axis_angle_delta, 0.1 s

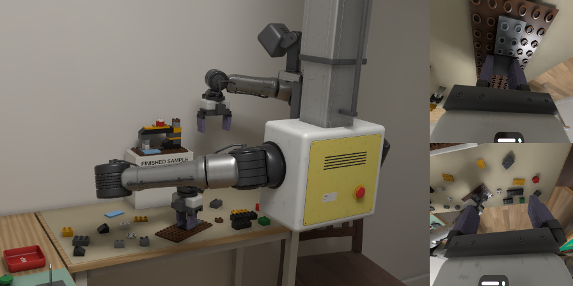R 528 37 310, 0 0 -100, 0 -100 0, 94. L 390 214 22, 0 0 -100, -92 -38 0, 31. Base. Camera -1098 1057 734, 82 -52 -24, -52 -85 5

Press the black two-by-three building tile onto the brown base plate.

right position: 0.0 0.0 0.1
left rotation: -0.81 -0.55 0.21 0.1; gripper: 0.0
base: 0.0 0.0 0.0
